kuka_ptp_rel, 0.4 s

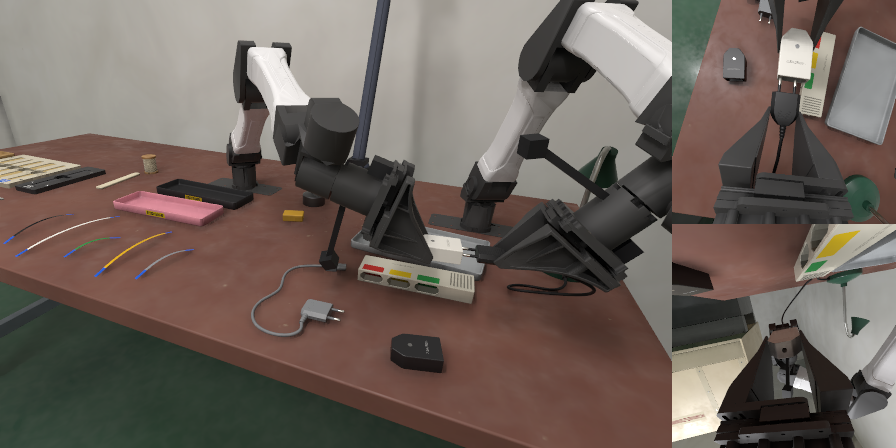R joints 46 50 65 4 39 -24, 409 226 897, -16 94 -31, -98 -17 -1, 39. L joints -26 26 88 80 56 64, 401 325 911, 5 -59 -81, -100 -9 0, 34. Camera 869 266 1135, -85 -31 -42, -36 93 4

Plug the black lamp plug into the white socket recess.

R: GRIP(29.0)
L: PTP_REL {A1 0.44, A2 -1.57, A3 4.07, A4 -2.34, A5 -1.49, A6 1.42}
L: GRIP(24.3)
